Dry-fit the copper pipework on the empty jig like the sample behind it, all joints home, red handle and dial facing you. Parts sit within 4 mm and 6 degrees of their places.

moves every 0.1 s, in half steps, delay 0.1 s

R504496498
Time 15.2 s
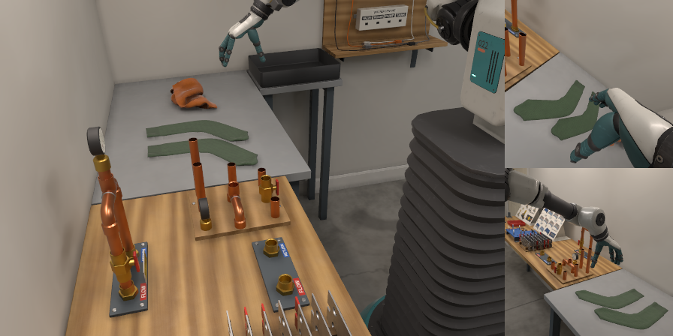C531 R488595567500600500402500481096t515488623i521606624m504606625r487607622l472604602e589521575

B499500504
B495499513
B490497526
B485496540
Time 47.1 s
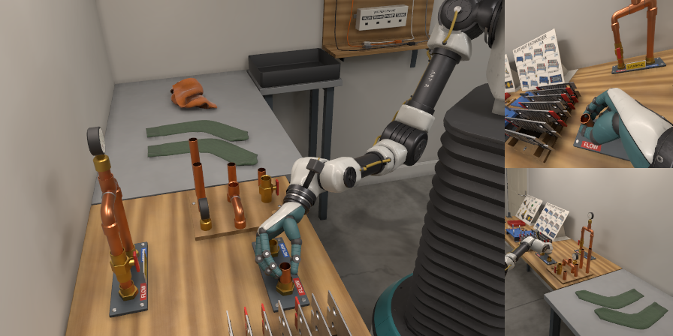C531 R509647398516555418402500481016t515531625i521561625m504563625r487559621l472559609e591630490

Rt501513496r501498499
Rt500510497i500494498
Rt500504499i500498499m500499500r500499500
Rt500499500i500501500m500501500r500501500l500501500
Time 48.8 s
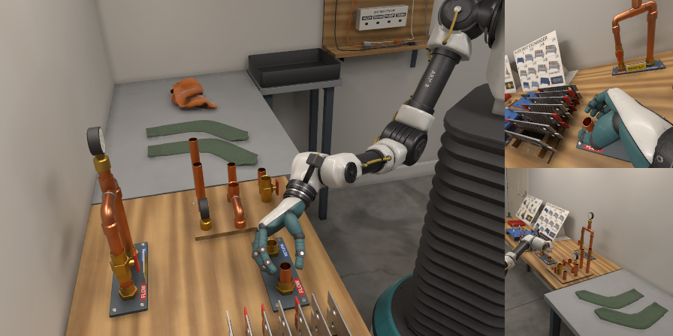C531 R509642398516555418402500481036t515521624i521572625m504572625r487573621l472575609e590629490

R502438519501500502500i500501500r500501500l500501500
R498454546509494505500t500499500m500501500
R496464573517488510500t500499500i500501500m500501500r500501500l500501500
R492472588526482515500t500499500r500501500
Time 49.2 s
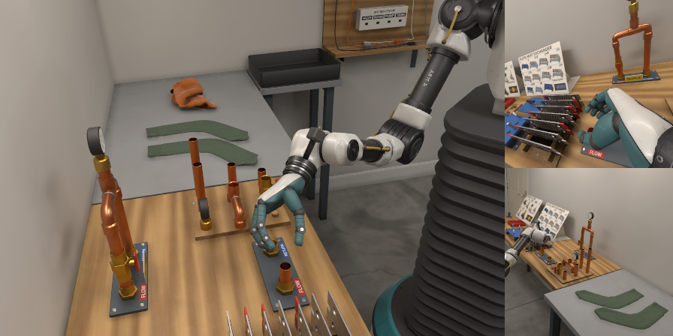C531 R509630402516557419402500480038t515521624i521573625m504573625r487574621l472575609e588629492

R494478587531480517500t500499500i500501500m500501500r500501500l501502500
R495484580532478519500
R496488573532478519500t500499500i500501500m500501500r500501500l500501500
R495490570531478517500
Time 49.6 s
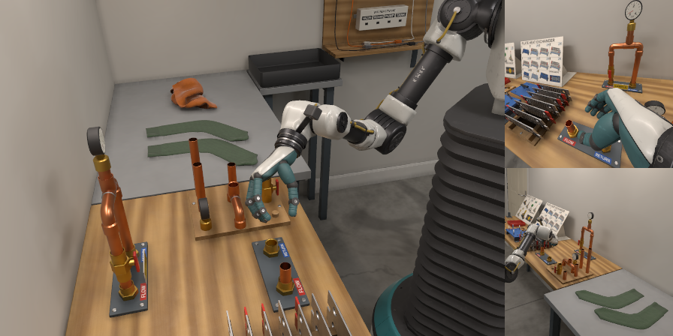C531 R507627419518573434406494467040t515520624i521574625m504575625r487575621l473577609e580627505

R496490567533478516500t500499500i500501500m500501500r500501500l500501500
R497492569533478516500
R498494566534478518500t500499500
R498496566532478519500
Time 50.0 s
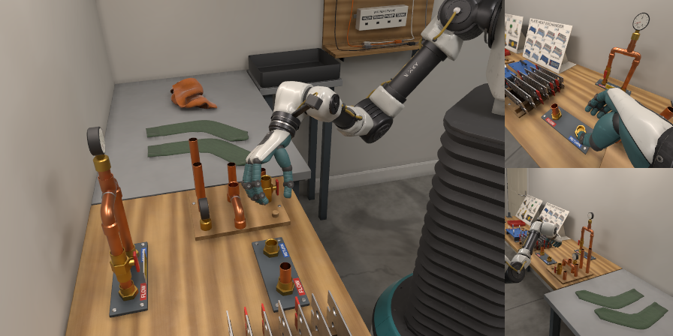C531 R506626433517587454412492453042t515519624i521575625m504576625r487576621l473578610e574624514

R498496566532478519500
R498498571531480517500
R497500575531480517500
R498504581531480517500
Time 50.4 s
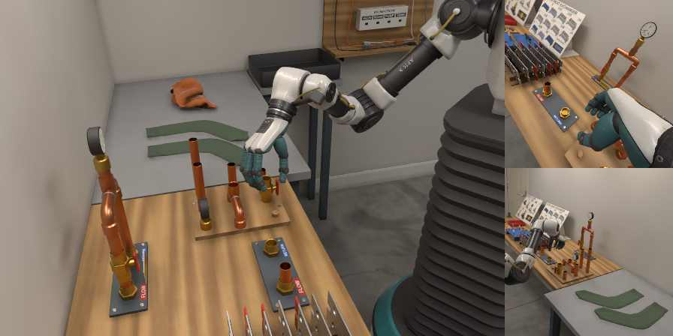C531 R505627447511596475421494439042t515518624i521575625m504576625r487576621l473578610e570620523

R496506587531478517500
R495512585526482515500
R496518578519488509500
R498520557
